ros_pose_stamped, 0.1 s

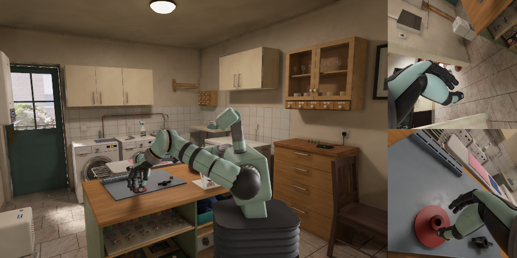R 652 -354 930, 0 0 -100, 20 -98 0, 45, tips 13 11 105, 18 69 106, 4 68 106. L 502 379 1170, 20 30 -93, -84 54 -1, 15, tips 13 -26 105, 17 -54 105, 4 -53 105. Base. Camera 319 1166 1474, -3 -99 -12, -100 3 -1
right_pose: {position: {x: 0.6519, y: -0.3545, z: 0.9305}, orientation: {x: -0.995, y: -0.099, z: 0.000, w: 0.001}}
right_gripper: {position: 0.0451}
right_thumb: {thumb_x: 0.0127, thumb_y: 0.0107, thumb_z: 0.1048}
right_index: {index_x: 0.0180, index_y: 0.0686, index_z: 0.1058}
right_middle: {middle_x: 0.0036, middle_y: 0.0682, middle_z: 0.1055}
left_pose: {position: {x: 0.5024, y: 0.3794, z: 1.1696}, orientation: {x: -0.472, y: 0.863, z: 0.082, w: 0.163}}
left_gripper: {position: 0.0150}
left_thumb: {thumb_x: 0.0130, thumb_y: -0.0257, thumb_z: 0.1046}
left_index: {index_x: 0.0174, index_y: -0.0536, index_z: 0.1053}
left_middle: {middle_x: 0.0036, middle_y: -0.0530, middle_z: 0.1048}
base: {forward: 0.0000, left: 0.0000, turn_left: 0.000}

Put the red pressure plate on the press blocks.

right_pose: {position: {x: 0.6525, y: -0.3541, z: 0.9239}, orientation: {x: -0.995, y: -0.099, z: 0.000, w: 0.001}}
right_gripper: {position: 0.0453}
right_thumb: {thumb_x: 0.0126, thumb_y: 0.0111, thumb_z: 0.1048}
right_index: {index_x: 0.0180, index_y: 0.0688, index_z: 0.1058}
right_middle: {middle_x: 0.0037, middle_y: 0.0679, middle_z: 0.1055}
left_pose: {position: {x: 0.5026, y: 0.3793, z: 1.1696}, orientation: {x: -0.471, y: 0.863, z: 0.082, w: 0.163}}
left_gripper: {position: 0.0149}
left_thumb: {thumb_x: 0.0131, thumb_y: -0.0250, thumb_z: 0.1038}
left_middle: {middle_x: 0.0036, middle_y: -0.0528, middle_z: 0.1048}
base: {forward: 0.0002, left: 0.0001, turn_left: 0.000}
